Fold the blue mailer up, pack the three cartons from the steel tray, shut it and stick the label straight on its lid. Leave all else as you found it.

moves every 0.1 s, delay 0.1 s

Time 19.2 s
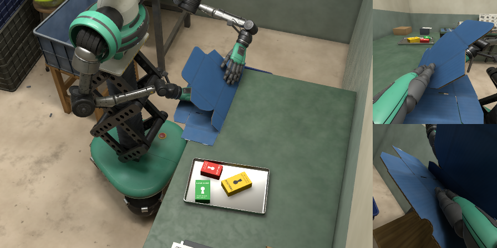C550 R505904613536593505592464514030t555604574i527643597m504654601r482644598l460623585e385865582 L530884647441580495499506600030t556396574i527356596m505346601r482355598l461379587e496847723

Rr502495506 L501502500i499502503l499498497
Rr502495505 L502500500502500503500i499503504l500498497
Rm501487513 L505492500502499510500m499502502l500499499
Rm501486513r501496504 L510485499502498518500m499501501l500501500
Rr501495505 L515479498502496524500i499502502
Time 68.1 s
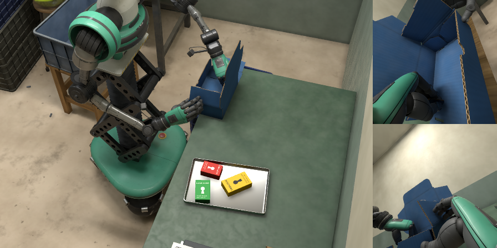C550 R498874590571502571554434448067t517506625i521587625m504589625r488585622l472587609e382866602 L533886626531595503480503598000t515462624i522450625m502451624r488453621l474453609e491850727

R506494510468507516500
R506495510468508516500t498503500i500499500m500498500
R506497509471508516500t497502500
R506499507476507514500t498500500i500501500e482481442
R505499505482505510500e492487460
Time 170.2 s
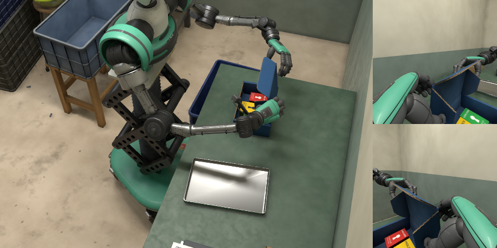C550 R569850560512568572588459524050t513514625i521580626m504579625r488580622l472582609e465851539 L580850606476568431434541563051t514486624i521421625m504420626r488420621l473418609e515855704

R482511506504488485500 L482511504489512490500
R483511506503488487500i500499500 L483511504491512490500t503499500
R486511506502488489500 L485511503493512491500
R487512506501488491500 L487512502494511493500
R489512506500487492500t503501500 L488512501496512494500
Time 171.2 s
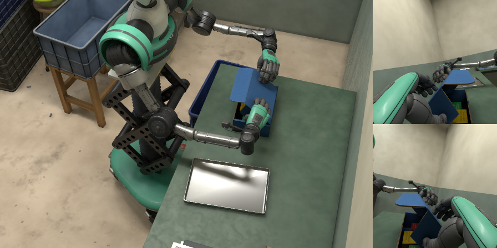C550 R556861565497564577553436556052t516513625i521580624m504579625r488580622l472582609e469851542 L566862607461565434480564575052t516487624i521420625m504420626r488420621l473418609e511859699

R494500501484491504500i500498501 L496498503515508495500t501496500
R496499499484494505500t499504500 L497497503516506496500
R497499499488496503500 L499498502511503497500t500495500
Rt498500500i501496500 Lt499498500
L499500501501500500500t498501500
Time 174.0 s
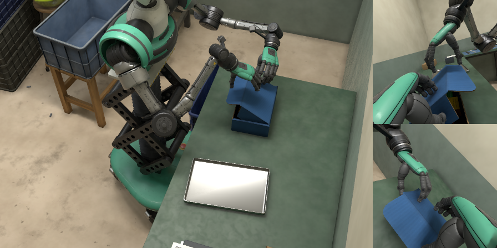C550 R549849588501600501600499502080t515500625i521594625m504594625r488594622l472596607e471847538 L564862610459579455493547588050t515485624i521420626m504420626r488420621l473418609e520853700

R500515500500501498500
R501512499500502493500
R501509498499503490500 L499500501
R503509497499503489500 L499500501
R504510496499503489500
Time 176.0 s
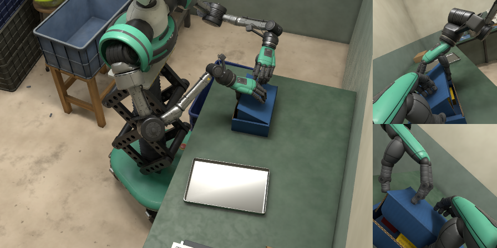C550 R557867585526597497596474491082t515498624i521594625m504594625r488594622l472596607e457854538 L562863611468590472506531595051t515485624i521420625m504420626r488420621l473418609e524849702

R492498502 L498504500501501497500
R488494503t499507501 Li501502501
R485490503
R482479496 Li501503501
R480468489t500499500
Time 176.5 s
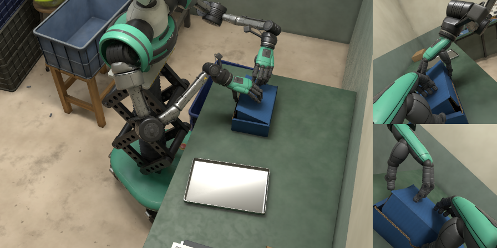C550 R552866586524597497597476491076t514504625i521594625m504594625r488594622l472596607e455854537 L562864611472593474509529595051t515485624i521420626m504420626r488420621l473418609e524849702

R483466485t501495499 Li500503500
R487473487t501494499e499490486 Li500503499
R493485492
hold
R500499500
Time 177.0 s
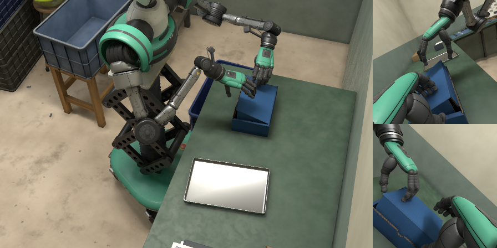C550 R545853580524597497597476491079t515500624i521594625m504594625r488594622l472596607e454850531 L562865611472593474509529595050t515485624i521420625m504420626r488420621l473418609e524849702

hold
Li500503500
R503499491500501498500t500506500i500493500m500494500r500495500l500496501 L499502501501500499500
R509499475499502495500t500512500i500487500m500489500r500490500l500491503 L499504501503500497500
R516498453498504490500t500512500i500487500m500488500r500489500 L498507501504501493500
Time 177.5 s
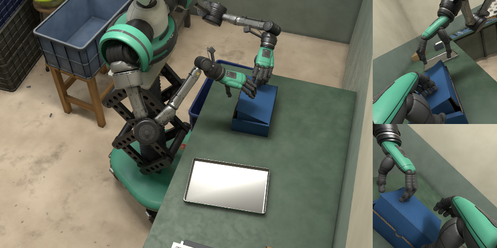C550 R546853578525597497596474490074t515502624i521590625m504591625r488592622l472593607e453850531 L562865611473593475509528596051t515485624i521420625m504420626r488420621l473418609e523849702

R522498433496505485500t500512500i500487500m500488500r500489500l500489501 L496508500505501490500
R521498423495506483500t500511500i500488500m500488500r500488500l500487500 L495509500506501489500
R514499425495507483500t500510500i500490500m500488500r500488500 L495508501506501489500i499504500
R502500436496506484500t500509500i500496500m500495500r500495500 L496508501506501489500
R489502449496505485500t500502500i500497500m500496500r500495500l500495500e456487493 L497509501505500490500
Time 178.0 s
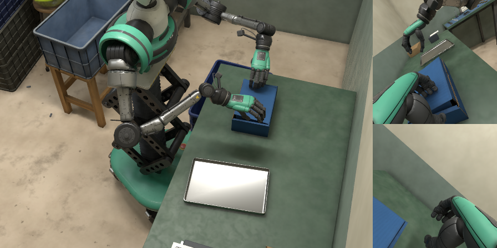C550 R556851545548587488585451483037t515520624i521571625m504572625r488573622l472576609e438844522 L560869612488598484514517597050t515485624i521421626m504420626r488420621l473418609e523849705

R477504459497505487500t500503500 L498511500504500493500i500503499
R469507465497505487500 L499513500502500495500
R466509468497505488500t500511498i499495499m500497499 L499512500501500497500
R465510471497505489500t500502500i500499500m500499500 Li500498500m500501500
R467509474497505490500t500499500i500501500 L501503501i500497501
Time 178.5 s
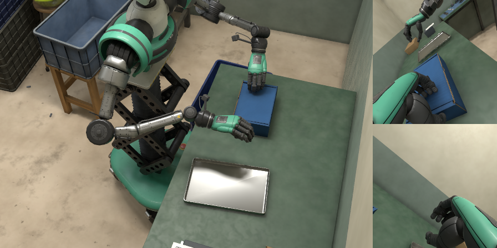C550 R544853525565573480570432480025t515528624i521567625m504569625r488570622l472572609e414840522 L560873612499599488516512598048t515485624i521424625m504420624r488420621l473418609e522849706

R470509478497504492500 L503498501i500497501
R476508483498504494500 L506491502i501497501
R484505490 L509483504502500500500
R492503495499502498500 L515477508503499500500
L525475515505497499500
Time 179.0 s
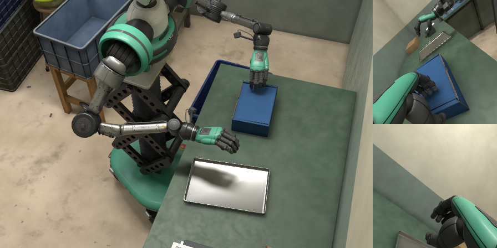C550 R533856516572565475561424479030t515524624i521569625m504569625r488570622l472572609e398845537 L562869613499600490516510598050t515485624i521420626m504421625r488420621l473418609e523847706

L532476519507495499500i499501500
L531479520507495499500
L522486515505496500500
hold
L502498502
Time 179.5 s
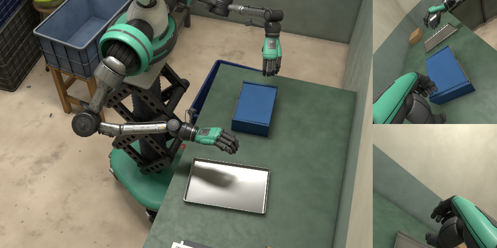C550 R533857516572564474561423479030t515524624i521569625m504569625r488570622l472572609e398847539 L575859622499600499509501600050t515485624i521421626m504421625r488420621l473418609e531840706

hold
L500500500
hold
B499497500
B498493500
B497487500
R498500498 B496481500
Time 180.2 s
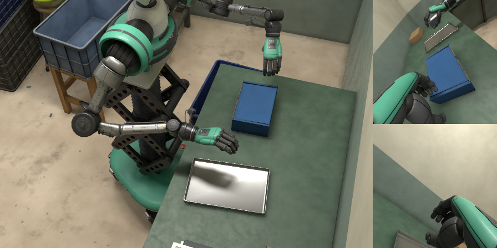C550 R532857515572564474561423479030t515524624i521569625m504569625r488570622l472572609e397847538 L575859621499600499509501600050t515485624i521421626m504421625r488420621l473418609e530840705

B494475500
B492470501
B491466501
B491462500
B490458500
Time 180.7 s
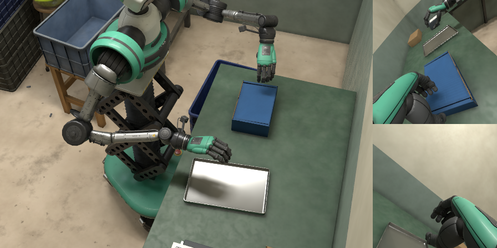C550 R524857505572564474561423479030t515524624i521569625m504569625r488570622l472572609e390846527 L567859611500600500509501600050t515485624i521421626m504421625r488420621l473418609e522840694

B488454500
B487450501
B487448501
B487446501
B486444500
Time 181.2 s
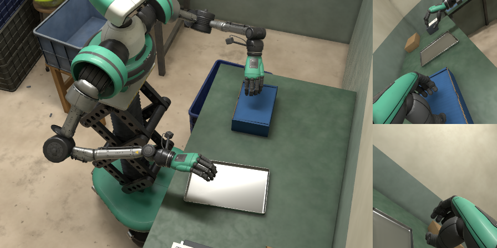C550 R510857485572564474561423479030t515524624i521569625m504569625r488570622l472572609e375846508 L552859592500600500508501600050t515485624i521421626m504421625r488420621l473418609e508840675

B486443500
B486442501
B486442501
B485443500
B486445500
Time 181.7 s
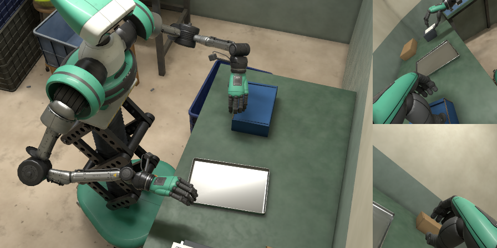C550 R493857462572564475561423479030t515524624i521569625m504569625r488570622l472572609e358846484 L535859568500600500508500600050t515485624i521421626m504421625r488420621l473418609e490840651

B487447501
B487448501
B488451500
B489455500
B490459501
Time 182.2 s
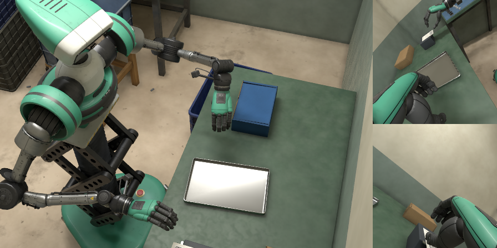C550 R476857439572564475561423479030t515524624i521569625m504569625r488570622l472572609e342846462 L518859546500600500508500600050t515485624i521421626m504421625r488420621l473418609e473840629

B490463501
B492467500
B493472500
B494477500
B495483500
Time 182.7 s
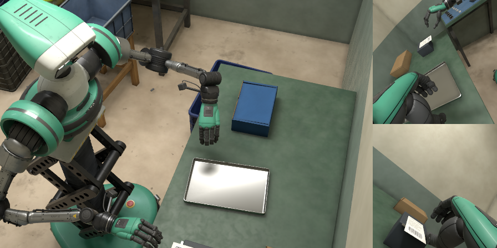C550 R465857424572564475561423479030t515524624i521569625m504569625r488570622l472572609e331846447 L507859531500600500508500600050t515485624i521421626m504421625r488420621l473418609e462840614

B497489500
B499495500
L501500502500500500500
hold
L501500500
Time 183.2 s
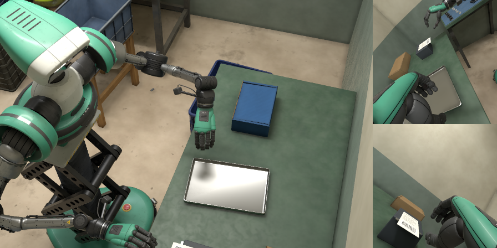C550 R462857420572564475561423479030t515524624i521569625m504569625r488570622l472572609e328846443 L504859527500600500508500600050t515485624i521421626m504421625r488420621l473418609e459840610

hold
hold
hold
hold
R502509506
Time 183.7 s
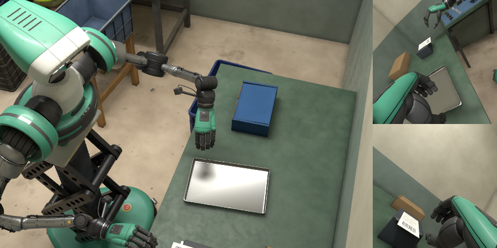C550 R462857420572564475561423479030t515524624i521569625m504569625r488570622l472572609e328846443 L504859527500600500508500600050t515485624i521421626m504421625r488420621l473418609e459840610

R504518513
R505525517500499500500
R506526515
R510521507
R515514499
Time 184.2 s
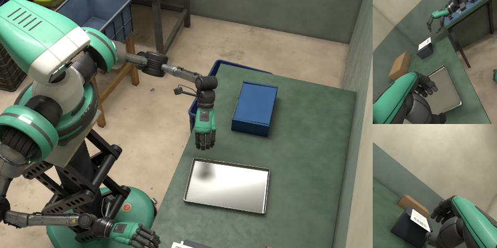C550 R464865426573564475561423480030t515524624i521569625m504569625r488570622l472572609e330853451 L504859527500600500508500600050t515485624i521421626m504421625r488420621l473418609e459840610

R519509494
R521507492
R523505492
R523503492
R519503493
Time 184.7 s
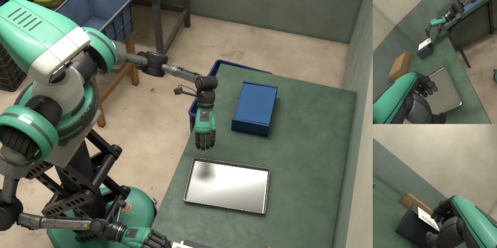C550 R474871424573564475561423480030t515524624i521569625m504569625r488570622l472572609e339858451 L504859527500600500508500600050t515485624i521421626m504421625r488420621l473418609e459840610

R513502495
R507501498
hold
hold
hold
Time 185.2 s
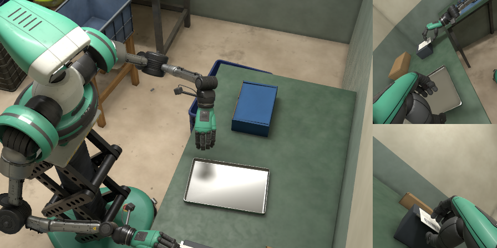C550 R480872422573564475561423480030t515524624i521569625m504569625r488570622l472572609e346859449 L504859527500600500508500600050t515485624i521421626m504421625r488420621l473418609e459840610

Rt500504500i500496500m500495500r500494500l500495500
hold
Rt500504500m500495500r500494500l500495500
Rt500504500i500496500m500495500r500494500l501495500
Ri500496500m500495500r500494500l501495500
Rt500503500m500495500r500494500l500495500
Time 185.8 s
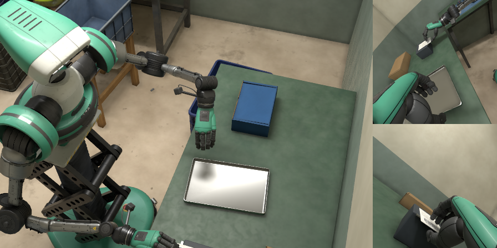C550 R480872422573564475561423480020t515529624i521565625m504563625r488563622l472566609e346859449 L504859527500600500508500600050t515485624i521421626m504421625r488420621l473418609e459840610

Rt500504500i500496500m500495500r500494499l500495500
Ri500496500m500495500r500494499l500495500
Rt500504500i500496500m500495500r500494500l500495500
Rt499504500i500496500m500495500r500496500l500495500
Rt499504500i500496500m500499500l500495500
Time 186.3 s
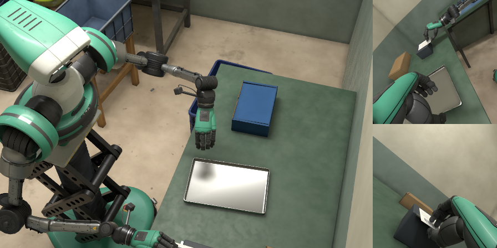C550 R480872422573564475561423480009t516534624i521559625m504555626r488553621l472558609e346859449 L504859527500600500508500600050t515485624i521421626m504421625r488420621l473418609e459840610

Rt500506500i500496500m500500499
Rt500501500i500495500
Ri500497500
Rt501516494i499494497m500495498r500498499l500498500
Rt503531486i499487493m501491496r501497499
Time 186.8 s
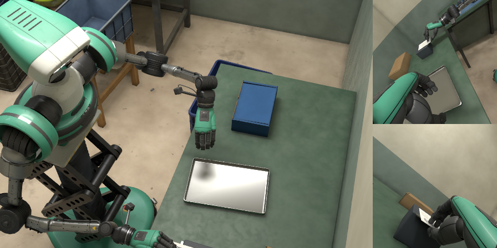C550 R479871422573564475561423480006t515534625i521554626m504555625r488551622l472553609e345859449 L504859527500600500508500600050t515485624i521421626m504421625r488420621l473418609e459840610

Rt505539480i498483491m501489495r501496498
R501503499501500501500t505532483i498481491m501488494r501493497
Rt504530484m500487494
Rt503531483
R500505500t504531483i495482491
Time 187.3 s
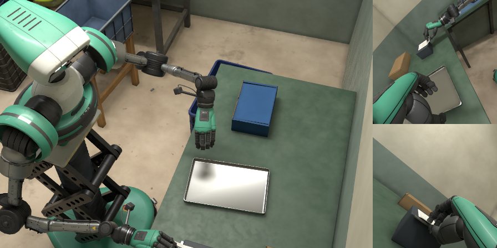C550 R480870422573564475560423480000t516542623i525553625m504554625r487551621l472551609e346859449 L504859527500600500508500600050t515485624i521421626m504421625r488420621l473418609e459840610

R500505499501500501500r502493497
hold
hold
hold
hold
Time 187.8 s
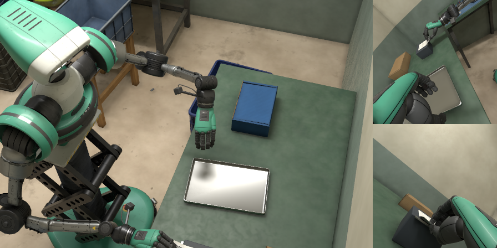C550 R480870422573563475560423481000t514542623i520553624m503554625r488551621l472551609e346859449 L504859527500600500508500600050t515485624i521421626m504421625r488420621l473418609e459840610

hold
R499504499
R498500499t506530484m502487493
R496495500501501499500
R494488501500501498500
R492481502500500498500
R490474503500500500500e489484479 L499499501
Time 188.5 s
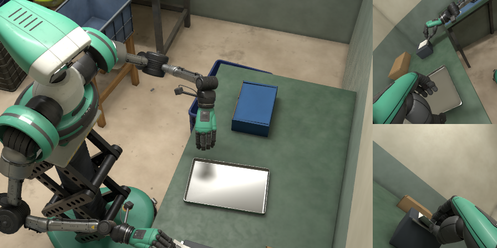C550 R479867422574562475559422481000t515543623i519553625m503551624r489548621l472551609e344859449 L504859527500600500508500600050t515485624i521421626m504421625r488420621l473418609e459840610

R490468503501500502500t505526486i500479490r500499500e487474467 L501500501
R490462503502500505500 L506501502500501500500
R490460504504500508500 L513501505500503500500
R495464508504500511500 L519502509500504500500
R504474514504499512500t503526486i499479489 L524503511500505500500
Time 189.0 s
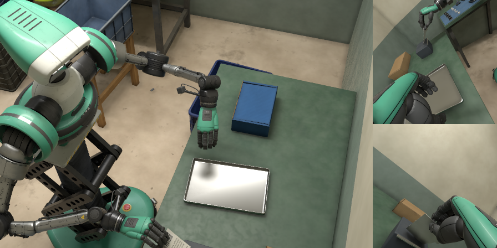C550 R473850424569569477565427478000t516544622i520554625m503551624r489546620l472551609e339845432 L507859528500600500511500599050t515485624i521421626m504421625r488420621l473418609e460839610

R515483524505498513500 L526504512500506500500
R525488537505498514500e549503487 L526504511500506500500
R533490550505497515500 L524503511500505500500
R539491565505497515500 L521503510501504499500
R541491574505497513500 L518502509501504499500
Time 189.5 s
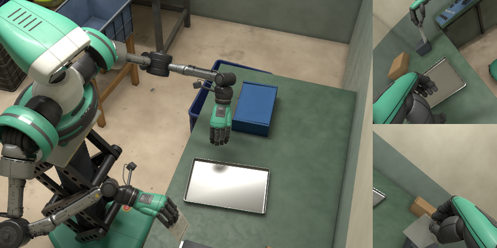C550 R482844441551585485581447476000t516544622i521554625m503551624r489546620l472551609e358839422 L519861534499600500520500598050t515485624i521421626m504421625r488420621l473418609e464836606

R536492578503497508500t502526486m502489493 L512501506500503500500
R528496576e563514538 L506500503
R522500578499500494500e545514541 L501500501
R518503581497500487500e533517545
R515506582495500481500t501525487e523518547
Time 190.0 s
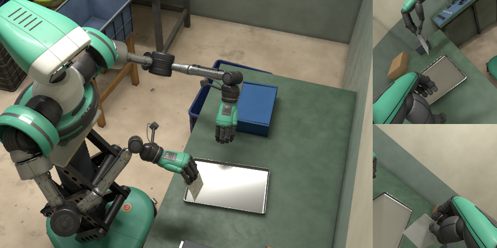C550 R497843481546588487585452477000t516544622i521554625m501551624r489545620l472551609e394849440 L524862536499600500523500597050t515485624i521421626m504421625r488420621l473418609e466834603

R513507576494500480500e518515545
R511505562495500482500e512510537
R507504544497500486500e508506527
R504502522e504503513
Rt501525487i499479489m503488493e501501504
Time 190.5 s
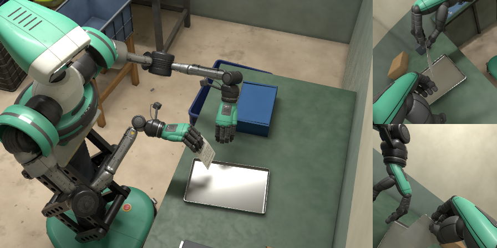C550 R503845512569570481568429481000t516544622i521553625m502551624r489545620l472551609e402855460 L524862537500600500523500597050t515485624i521421626m504421625r488420621l473418609e466834604

hold
hold
Rt500525487m497491495
hold
hold
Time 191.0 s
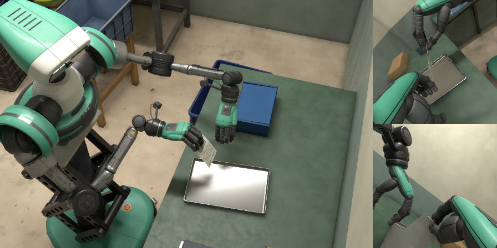C550 R503845512569570481567429481000t515543622i520553625m506551624r489546620l472551609e402856462 L524862536500600500523500597050t515485624i521421626m504421625r488420621l473418609e466834604

Ri500479488m501489493 B501503500
B503510500
R500500501499500500500 B506520500
B509530500
B512540500
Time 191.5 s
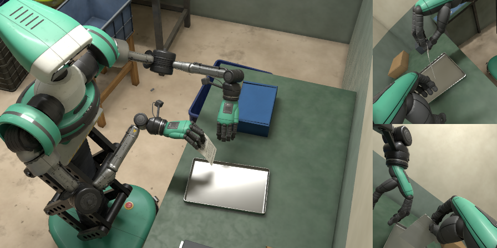C550 R505845515569570481567428482000t515543622i520552624m508552625r489546620l472551609e405856464 L526861540500600500523500597050t515485624i521421626m504421625r488420621l473418609e469834606

R503501503500500500500 B515549501
B517557501
R501500501 B518562501
B520566500
B521569500
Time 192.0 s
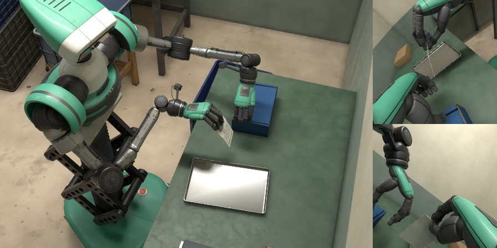C550 R524845538569570481567428482000t515543622i521552624m508552625r489546620l472551609e421856485 L545862562500600500523500597050t515485624i521421626m504421625r488420621l473418609e485834627

B521571500
Ri499480490m497487492 B520570501
B520568501
B520564501
Rt503524488i499479489 B518559500
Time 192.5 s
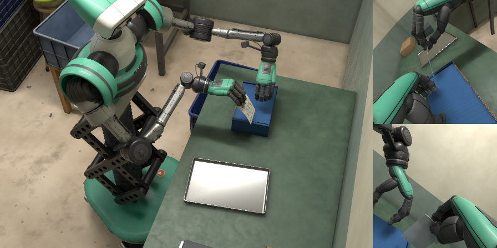C550 R547845567569570481567428482000t514543622i520553625m502552624r489546620l472551609e444856513 L568862592500600500522500597050t515485624i521421626m504421625r488420621l473418609e508834655

B516552500
B513545500
B511536501
B507526501
B504515500
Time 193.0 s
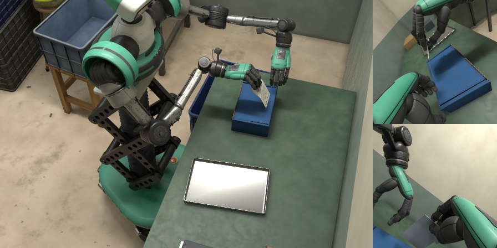C550 R563845587569570481567428482000t515543623i521552625m502552624r489546620l472551609e461856534 L583862611499600500522500597050t515485624i521421626m504421625r488420621l473418609e524834676

hold
hold
hold
hold
hold
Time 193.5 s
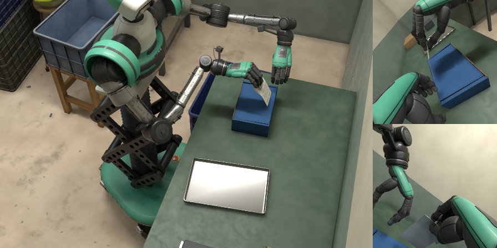C550 R563845587569570482567428482000t515543623i521552625m502552624r489546620l472551609e463856537 L584862612500600500522500597050t515485624i521421626m504421625r488420621l473418609e526834679

R500502502498500499500
R499505502496499498500
R497509502493498497500
R496512502491498496500
R496514503492499497500
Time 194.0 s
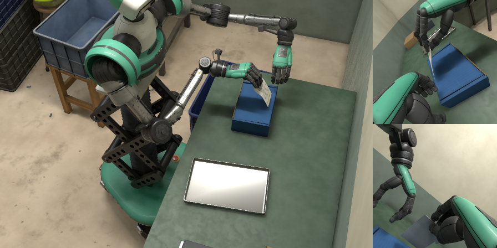C550 R563848588572566478565425488000t515543623i521552625m502552624r489546620l472551609e462856536 L584862612500600500522500597050t515485624i521421626m504421625r488420621l473418609e526834679

R495515503494499498500t501524488m504487491
R491515504
R487516504499499499500
R484516505
R484516504
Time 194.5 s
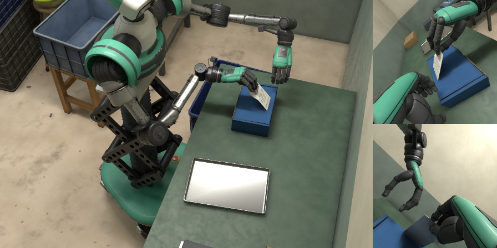C550 R559855590574562475563422495000t515543623i521552625m502551623r489546620l472551609e459858535 L584862612500600500522500597050t515485624i521421626m504421625r488420621l473418609e526834679

R486516504
R488515504e494503499
R492511502
R496506501
hold
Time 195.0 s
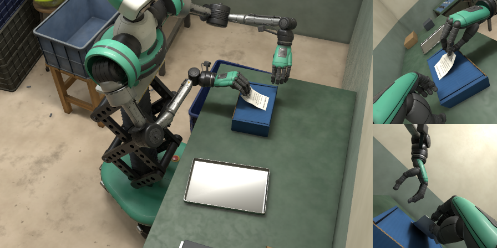C550 R553862591574562475563422494000t515543623i521552625m502551623r489545620l472551609e454860534 L584862612500600500522500597050t515485624i521421626m504421625r488420621l473418609e526834679

hold
Ri498479488m503487492
hold
hold
R501500499m499488493
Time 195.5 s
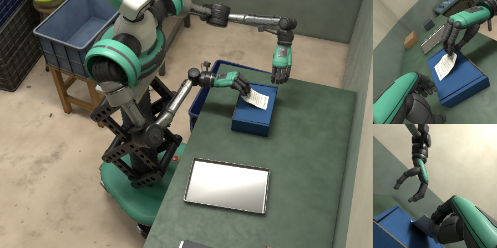C550 R553863592574562475563422494000t516543623i521552624m506552624r489546620l472551609e454860534 L584862612500600500522500597050t515485624i521421626m504421625r488420621l473418609e527834679

R503501499500499500500
R504502498500498500500
R504501498
R502501498500499500500
R501500500
